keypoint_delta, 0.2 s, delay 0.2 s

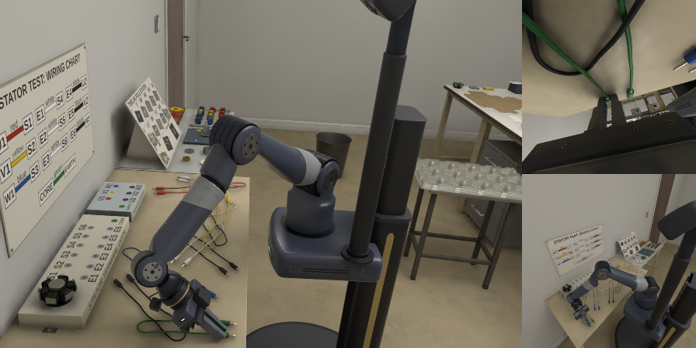R -36 779 819, 71 71 -3, 4 0 100, 11. Base. Camera 794, 3 42 91, 100 -7 0

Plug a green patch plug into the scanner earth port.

R497490500499501510498501489 B500500500
